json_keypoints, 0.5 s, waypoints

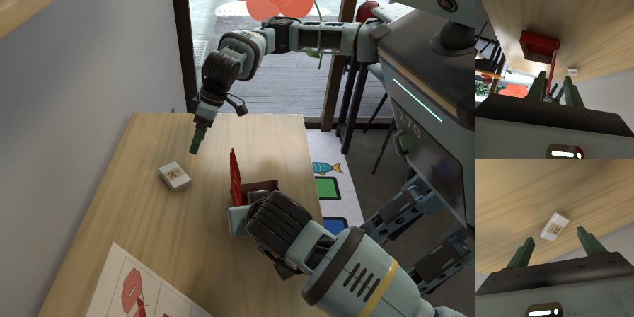R 612 -208 124, 38 14 -91, 28 92 26, 85. L 542 107 174, 2 -71 -71, 100 -1 3, 36. Base. Camera 650 540 703, -15 -74 -65, -98 20 -1
{"right": {"points": [566.7, -224.7, 233.4, 597.8, -256.1, 110.1, 627.2, -159.3, 137.4]}, "left": {"points": [539.5, 192.1, 258.3, 569.6, 107.0, 174.4, 513.6, 107.5, 172.6]}, "base": [0.0, 0.0, 0.000]}

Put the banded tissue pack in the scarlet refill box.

{"right": {"points": [652.0, -191.7, 225.5, 632.1, -233.2, 102.9, 714.8, -169.6, 112.7]}, "left": {"points": [539.5, 192.7, 258.4, 569.6, 107.5, 174.5, 513.6, 108.0, 172.7]}, "base": [0.1, -0.1, 0.000]}
